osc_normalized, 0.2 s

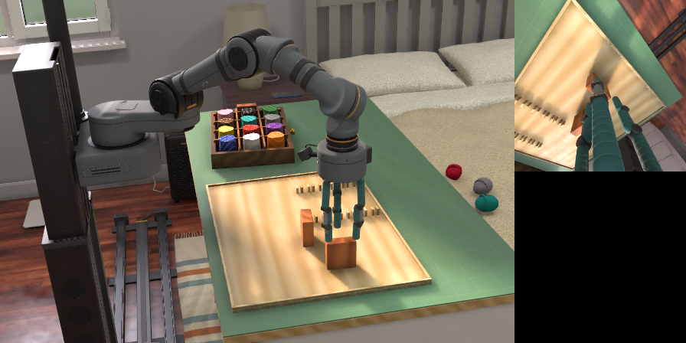R 517 -403 103, -1 2 -100, -7 -100 -2, 52. Base. Camera 158 -1614 861, 14 89 -44, 98 -18 -5

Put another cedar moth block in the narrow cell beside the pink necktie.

[0.000, -0.019, -0.015, 0.000, 0.000, 0.000, 0.18, 0.000, 0.000, 0.000]
